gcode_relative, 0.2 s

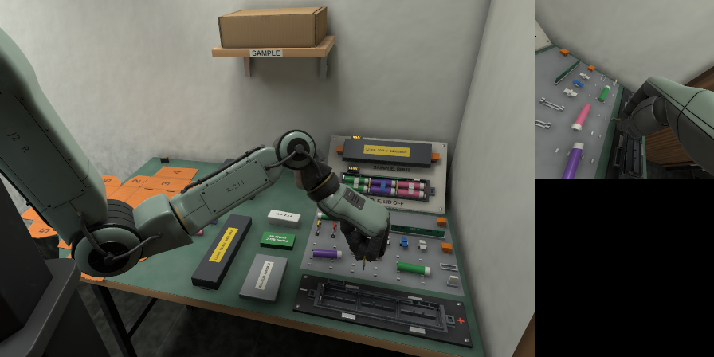R 161 -525 77, -4 -7 -100, -51 -86 8, 0, tips 20 48 149, 22 66 150, 8 53 80, -13 50 71. Base. Camera -344 -315 578, 86 -4 -51, -9 -99 -6

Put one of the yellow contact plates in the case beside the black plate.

G91 G1 X-43.1 Y18.2 Z-2.5 A-0.2 B0.1 C-0.3 S0.5
